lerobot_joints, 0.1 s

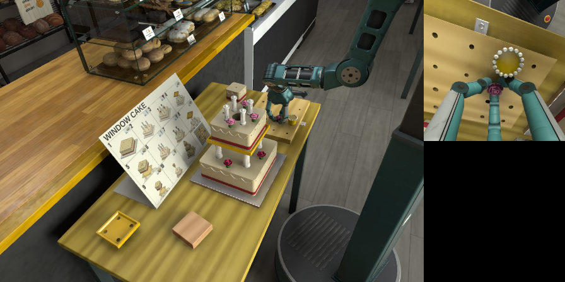R joints -18 1 79 -39 -88 -77, 372 21 17, 0 0 -100, -16 99 0, 13, tips 0 -15 153, 14 8 153, -13 7 154. Torso joints 835. Base. Camera -256 841 782, 61 -46 -65, -65 -76 -7
{"j1.pos": -17.9, "j2.pos": 1.1, "j3.pos": 79.3, "j4.pos": -39.5, "j5.pos": -88.0, "j6.pos": -77.2, "grip.pos": 9, "thumb_x.pos": 0.0, "thumb_y.pos": -14.6, "thumb_z.pos": 152.7, "index_x.pos": 13.5, "index_y.pos": 7.8, "index_z.pos": 153.4, "middle_x.pos": -12.8, "middle_y.pos": 7.4, "middle_z.pos": 153.6, "t1.pos": 834.9, "forward.pos": 0.0, "left.pos": 0.0, "turn_left.pos": 0.0}

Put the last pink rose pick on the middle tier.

{"j1.pos": -17.9, "j2.pos": 1.1, "j3.pos": 79.3, "j4.pos": -39.5, "j5.pos": -88.0, "j6.pos": -77.2, "grip.pos": 0, "thumb_x.pos": 0.0, "thumb_y.pos": -10.2, "thumb_z.pos": 150.1, "index_x.pos": 5.5, "index_y.pos": 3.3, "index_z.pos": 148.3, "middle_x.pos": -4.9, "middle_y.pos": 2.9, "middle_z.pos": 148.5, "t1.pos": 834.9, "forward.pos": -0.2, "left.pos": 0.0, "turn_left.pos": 0.0}
